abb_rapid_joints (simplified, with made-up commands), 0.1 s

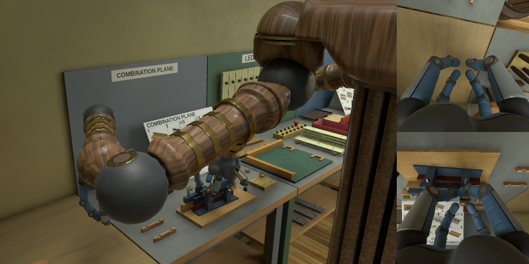R joints 2 73 -107 120 40 -98 69, 457 168 118, 49 5 -87, 52 79 34, 34, tips 0 -27 178, 15 -20 171, 0 27 179, -27 0 179. L joints 107 79 -99 125 75 -89 82, 398 572 170, 0 0 -100, -47 -88 0, 25, tips 0 22 179, 23 0 179, 0 -23 179, -22 0 179. Torso joints 396. Base. Camera -451 874 728, 76 -55 -33, -58 -81 1
T_ROB_R: MoveAbsJ [1.8,72.8,-107.0,120.5,40.1,-97.8,69.0], v10, fine, tool0;
T_ROB_R: g_MoveTo 34.3;
T_ROB_R: Set_thumb [0.0,-27.2,178.5];
T_ROB_R: Set_index [15.3,-20.4,171.3];
T_ROB_R: Set_middle [0.2,26.7,178.5];
T_ROB_R: Set_ring [-26.7,-0.2,178.6];
T_ROB_L: MoveAbsJ [106.8,78.6,-99.0,125.4,75.5,-89.3,81.6], v10, fine, tool0;
T_ROB_L: g_MoveTo 25.1;
T_ROB_L: Set_thumb [0.0,22.1,178.8];
T_ROB_L: Set_index [22.7,0.1,179.0];
T_ROB_L: Set_middle [0.2,-22.5,178.9];
T_ROB_L: Set_ring [-22.4,0.2,179.0];
Set_torso [395.8];
Set_base [0.0,0.0,0.0];

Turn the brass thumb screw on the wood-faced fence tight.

T_ROB_R: MoveAbsJ [-3.6,72.0,-104.7,116.0,40.3,-98.3,69.7], v300, fine, tool0;
T_ROB_R: g_MoveTo 33.9;
T_ROB_R: Set_thumb [0.0,-27.0,178.2];
T_ROB_R: Set_index [30.8,3.0,179.8];
T_ROB_R: Set_middle [0.2,26.5,178.5];
T_ROB_R: Set_ring [-27.0,-0.2,178.6];
T_ROB_L: MoveAbsJ [106.7,78.6,-99.0,125.2,75.5,-89.3,81.5], v10, fine, tool0;
T_ROB_L: g_MoveTo 25.2;
T_ROB_L: Set_thumb [0.0,22.4,179.0];
T_ROB_L: Set_index [22.6,0.1,179.0];
T_ROB_L: Set_middle [0.2,-22.4,179.0];
